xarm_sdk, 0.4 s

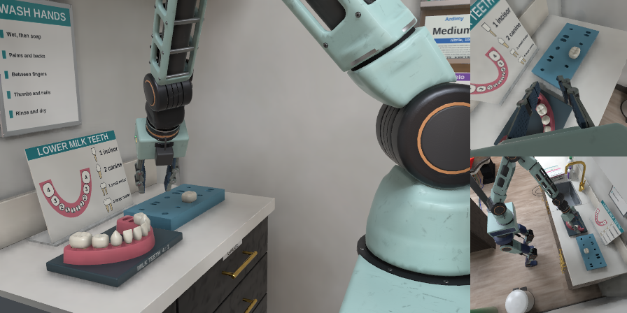R 574 -240 983, 45 -46 -76, -72 -69 -2, 46. Base. Camera 47 504 1232, 40 -89 -21, -91 -41 -1
arm.set_servo_cartesian([574.4, -240.3, 983.3, -178.8, -40.2, -47.2])
arm.set_gripper_position(282)
base.move(0.0, 0.0, 0.0)

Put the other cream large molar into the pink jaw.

arm.set_servo_cartesian([578.6, -302.8, 982.6, -179.4, -40.3, -64.1])
base.move(0.0, 0.1, 0.0)
